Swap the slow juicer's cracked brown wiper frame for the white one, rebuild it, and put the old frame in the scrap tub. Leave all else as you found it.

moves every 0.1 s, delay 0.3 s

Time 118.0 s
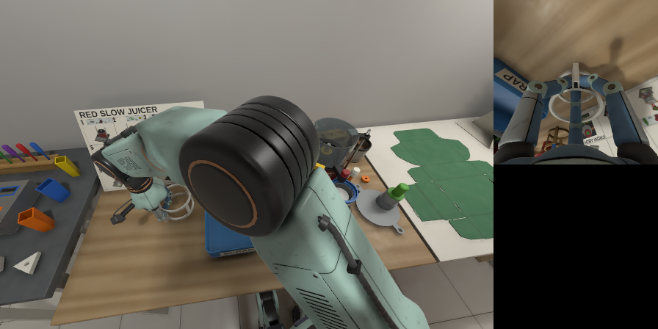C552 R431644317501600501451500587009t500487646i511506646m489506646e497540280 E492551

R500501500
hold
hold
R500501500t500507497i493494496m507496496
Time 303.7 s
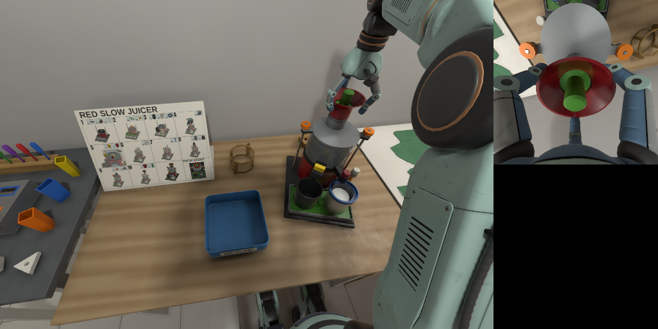C552 R569586375500600500423500563079t500446646i541521647m461520646e554528289 E492551

Rt500505500i496497500m504496500
R500502501t500502500i499499500m501499500
Rt500499500i501500500m499501500
Rt500497500i502502500m497501500
Rt500495500i504503500m496502500
Rt500484500i518512500m481513500
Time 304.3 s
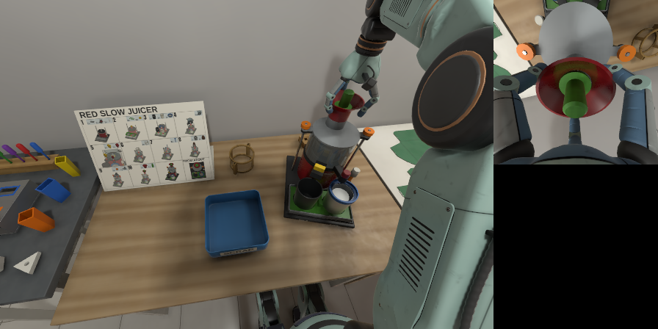C552 R569588375500600501423499563080t500446646i540521646m461520646e554527289 E492551

Rt500480499i520514499
Rt500489500i514510500
Rt500501500i504504500
hold
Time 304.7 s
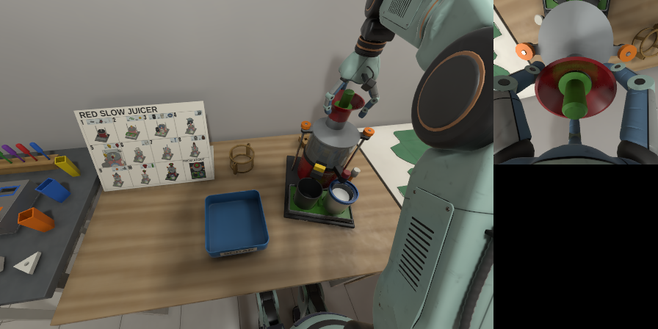C552 R569589375500600501423500563094t500439646i547525647m455523647e554527289 E492551

Rt500505500m500501500
hold
hold
hold
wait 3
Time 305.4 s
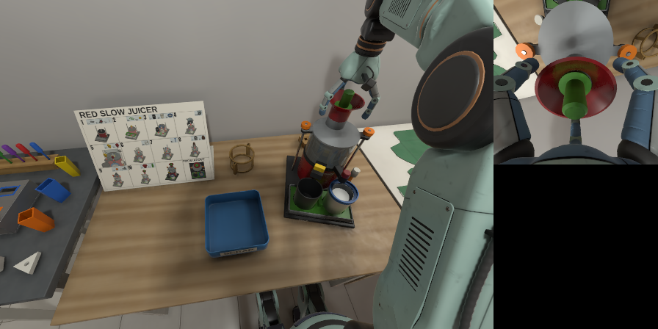C552 R569589375500600500423500563120t500432646i559534647m441534646e554527289 E492551

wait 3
R500488500
R500476500
R500466500
R500461500
R497467501
R492476502500499500500t500505500i495497500m506497500
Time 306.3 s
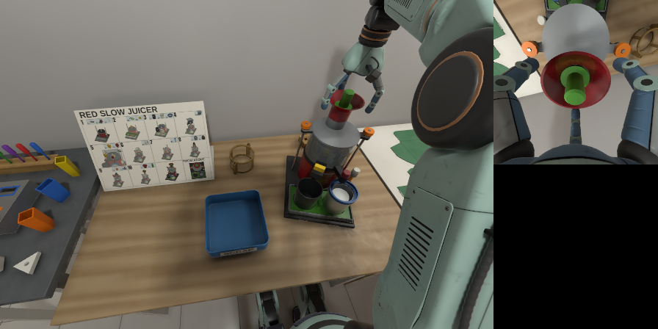C552 R569582375500600500423500563120t500432646i559534647m441534646e554528289 E492551

R484487504499495500500t500511500i490494500m512494500
R475496506499492500500i490494500m511494500
R465502510500489500500t500508500i490494500m511493500
R457504512500487500500t500505500i490494500m511493500
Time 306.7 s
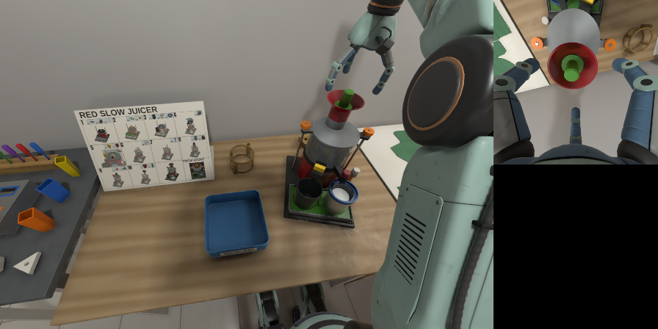C552 R566569376500600501422500562115t500435646i557533647m444532646e554530292 E492551

R456507512500487500500t500504500i490494500m511494500
R457512512500488500500t500506500i490494500m511494500
R460519511500489501500t500508500i490494500m510494500
R463527510500489501500t500508500i490494500m510494500
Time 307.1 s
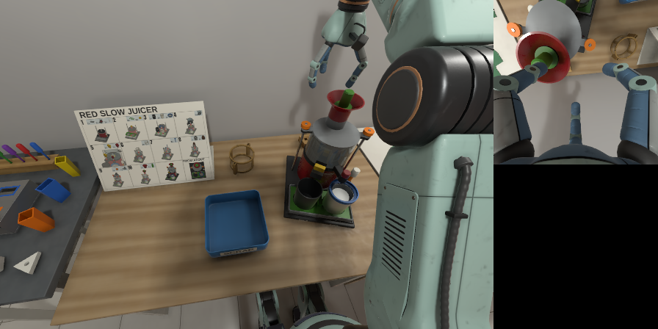C552 R550569380500600500412500548087t500445646i545526647m458524646e550534297 E492551

R469533509501491500500t500512500i489494500m510494500
R473538508501492500500t500512500i489494500m510494500
R475541507500493501500t500512500i489494500m510494500
R475544507500493501500t500511500i491495500m504498500
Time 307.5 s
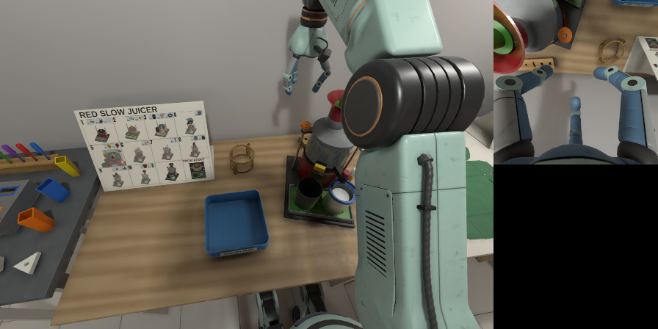C552 R534579385500600500405500532064t500454646i533519647m470518646e543538301 E492551

R475546507500493500500t500511500i495497500m504498500
R475546507500493500500t500511500i497498500
R475546507500492500500t500502499i495497498m506497498
R475546507501492500500t500503500i499499500m501499500
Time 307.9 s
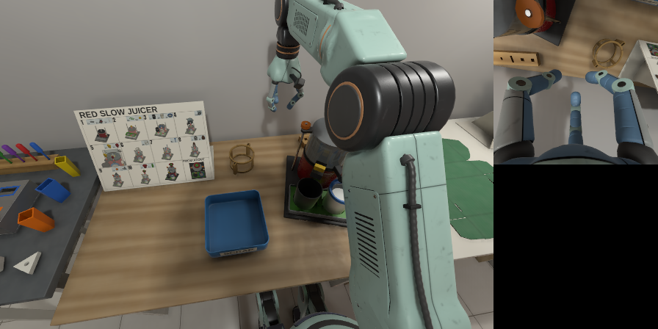C552 R522598388500600500402500522038t500469646i521512647m479512646e538540302 E492551

R475546507501493501500i496498498m503498499
R475545507500493501500t500506499i494496498m505497498
R475545507500493500500t500499500i499500500m500500501
R477542506501493500500t500503499i498499499m503498499
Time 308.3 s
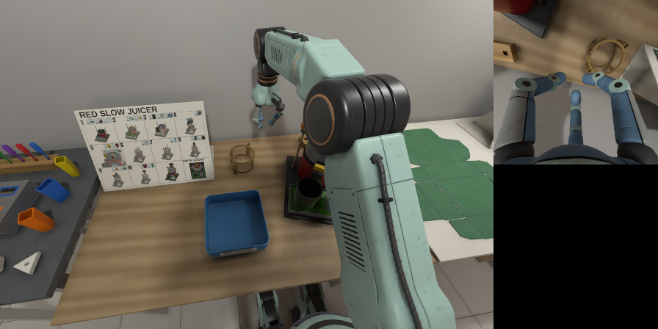C552 R512618391500600500401500510028t500475646i518510646m482510646e533546306 E492551

R482533505501495500500t500500501i505503502m496502502
R487522503500497500500
R494511502500498501500
hold
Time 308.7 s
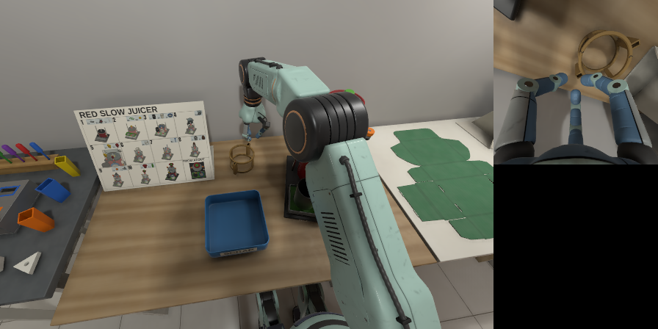C552 R501637394500600500400500500022t500478646i515509645m484509645e527556312 E492551

hold
hold
R500508499500499500500
R500516499500498500500
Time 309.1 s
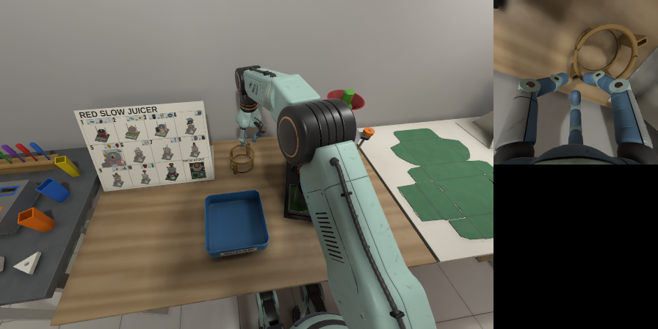C552 R499641394500600500400500497027t500478647i519511647m481511647e525560314 E492551

R500519499
R500516500
R500510500
hold
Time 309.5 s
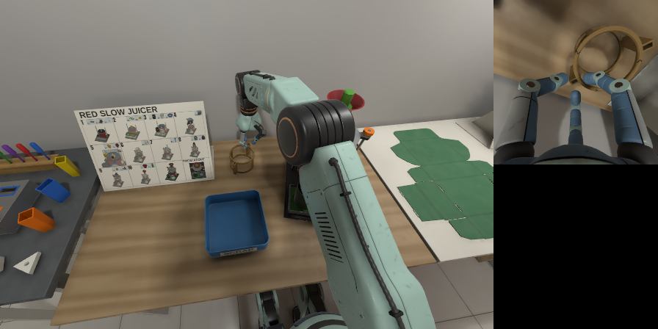C552 R499645394500600500400500496028t500478647i519511647m481511647e525560314 E492551

hold
Rt500505500i495497500m505498500
hold
Rt500505500m505497500
Rt500505500i495497500m505497500
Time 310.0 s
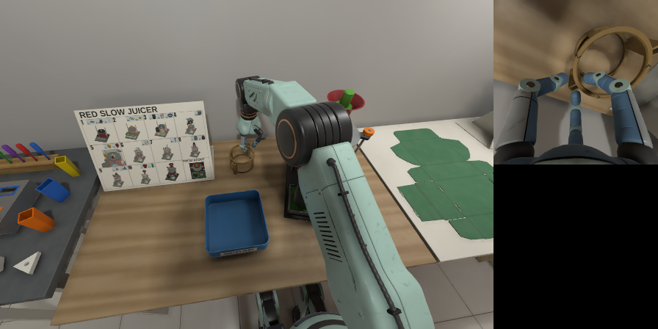C552 R499649394500600500400500496028t500478647i519511647m481511647e525562315 E492551

Rt500505500i495497500m505497500
Rt500505500i495497500m505497500
Rt500502499i497498498m503498498
Rt500506497i492495495m508495495
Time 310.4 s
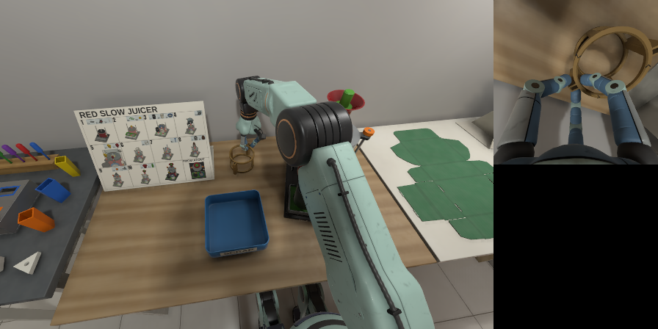C552 R499649394500600500400500496016t500484647i514508647m486508647e525562315 E492551

R500501500t500510494i487493491m513492491
Rt500512494i485492491m515491491
Rm515491491
Rt500511494
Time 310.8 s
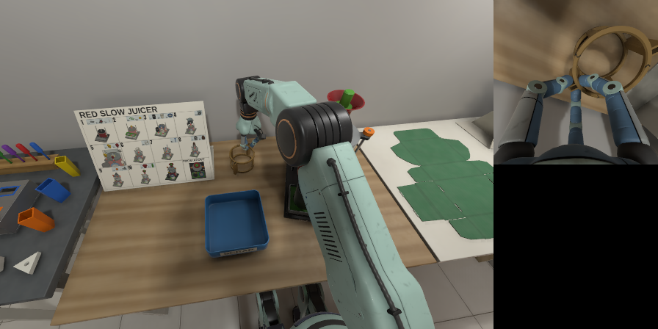C552 R499649394500600500400500496011t500486647i512507647m488507647e525562315 E492551

Ri486492492
Rm515490491
Rt500511494i486492491m515490490
R500498500
R500489497
R500478493
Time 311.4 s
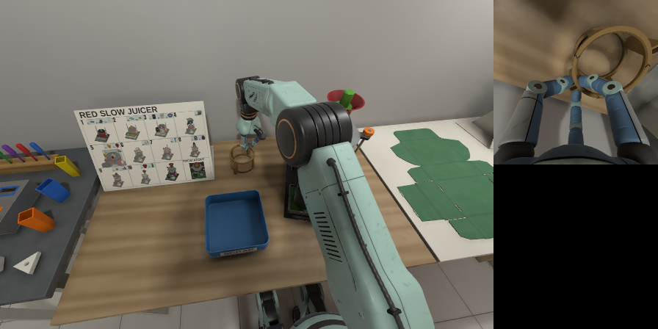C552 R499649394500600500400500496009t500487646i511506646m489507646e525562315 E492551

R499474484
R499475475
R498475463
R498476454
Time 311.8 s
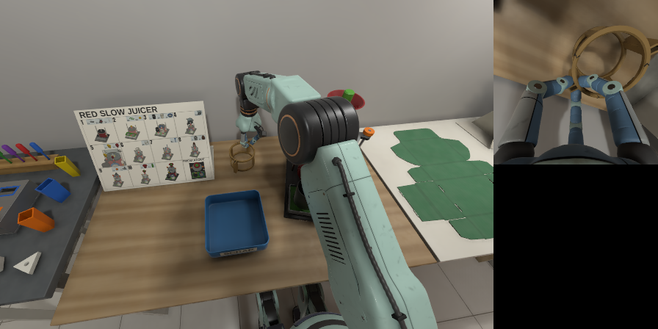C552 R499643392500600500400500496009t500487646i511506646m489507646e525558313 E492551

R498479449
R498483448
R498488447
R497492445
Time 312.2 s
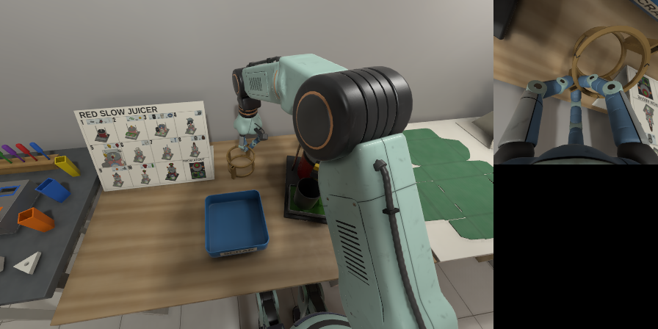C552 R498633375499600501400499496009t500487646i511506646m489507646e527541301 E492551

R497497444
R497500444
R497501445
R498501449t500512494i486492492m514489491
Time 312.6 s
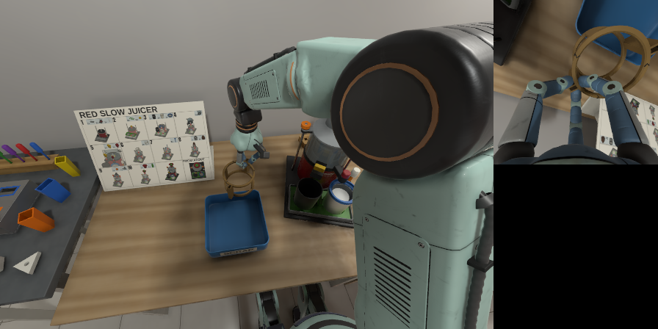C552 R497628351499600501400500496009t500487646i511506646m489507646e531526284 E492551

R498501460
R499501473
R499501486
hold
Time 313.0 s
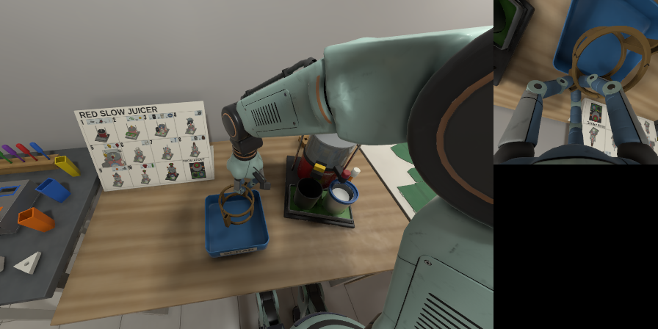C552 R496628329500600501400500496009t500487646i511506646m489507646e536517270 E492551

hold
R500500501499500500500
hold
R500501500
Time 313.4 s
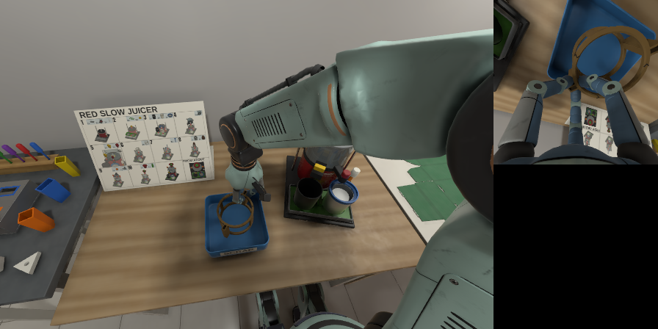C552 R495629323500600500400500496009t500487646i510506646m489506646e538516266 E492551

R500508501499500501500
R500517502498500502500
R500527502
R500534501
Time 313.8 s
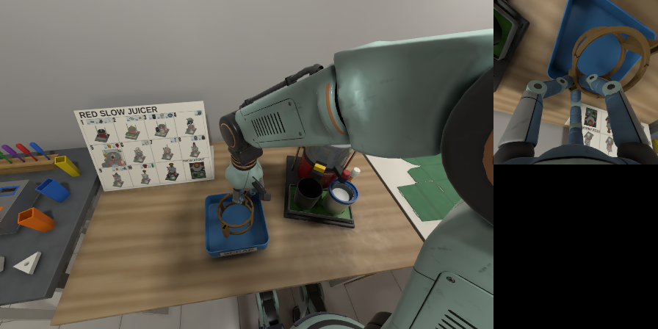C552 R495629323499600499400499496009t500487646i510506646m489506646e537516266 E492551

R500532501
R500524500
R500516500
R501512500
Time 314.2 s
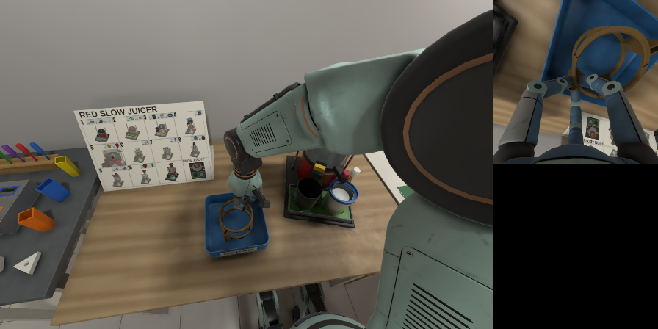C552 R495642324498600498400498496009t500487646i510506646m489506646e534519272 E492551

R500506500
hold
hold
R500500500
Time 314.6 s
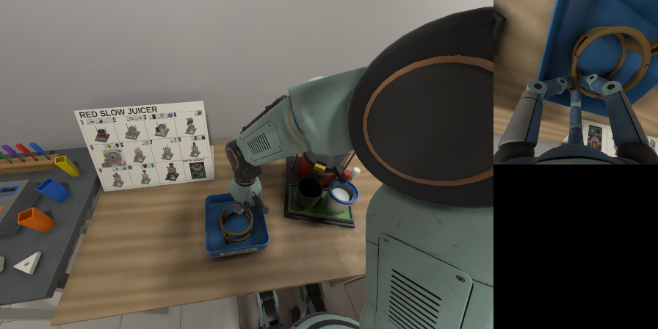C552 R496648324498600498400498496009t500487646i510506646m489506646e531522277 E492551

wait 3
R500500500
hold
hold
Rm514488490
Ri487493493m514489491
R500501500t500506497i494497497m507494496
R500502500t500499500i501500500m500501500
Rt500498500i502501500m498501500
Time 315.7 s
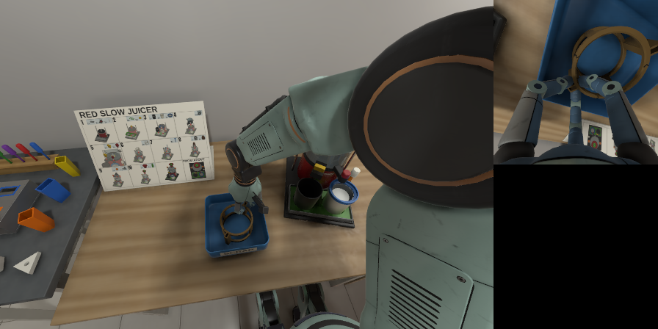C552 R495648324498600498400498496009t500487646i510506646m489506646e531522277 E492551

Rt500496500i504502500m496502500
Rt500492500i507504500m493503500
Rt500492500i507504500m493504500
Rt500496500m496503500
Rm498501500
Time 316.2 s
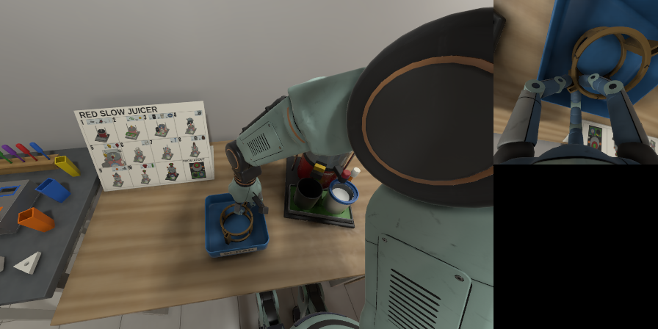C552 R495648324498600498400498496015t500484646i513507646m486508646e531522277 E492551

hold
hold
R500489500
R500477499
R503468495
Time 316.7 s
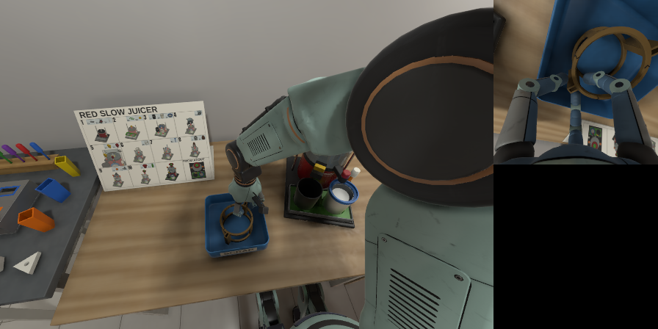C552 R495649324498600498400498496028t500478646i519511646m481511646e531522277 E492551

R506463491
R510461484
R513461478501500499500
R514462476
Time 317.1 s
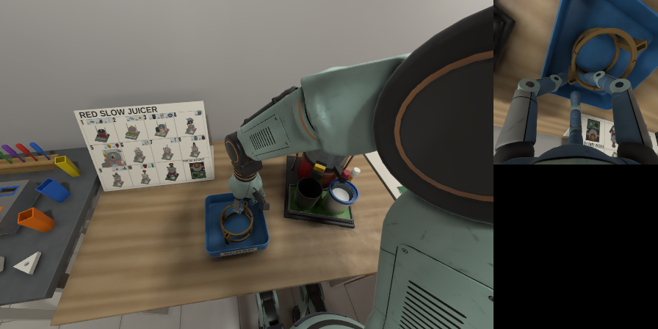C552 R496640323498600498400498496028t500478646i519511646m481511646e534519272 E492551

R514463476501500498500
R511471482
R507480488
R503490494
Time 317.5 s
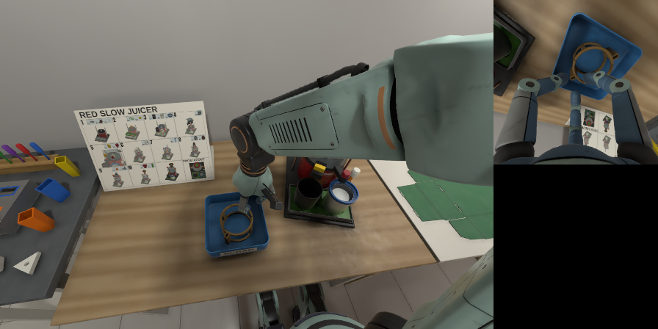C552 R501623315498600500400498496028t500478646i519511646m481511646e544512256 E492551

hold
hold
hold
hold
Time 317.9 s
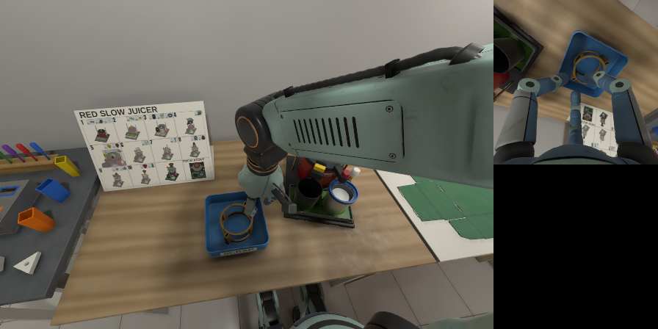C552 R504614309500600500400500496028t500478646i519511646m481511646e550510247 E492551

hold
hold
hold
hold
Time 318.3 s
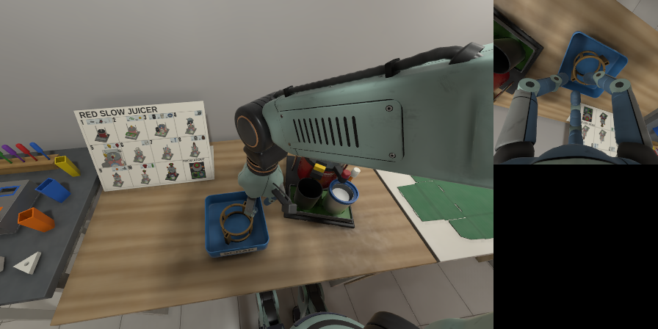C552 R504614309500600500400500496028t500478646i519511646m481511646e550510247 E492551

hold
hold
hold
hold
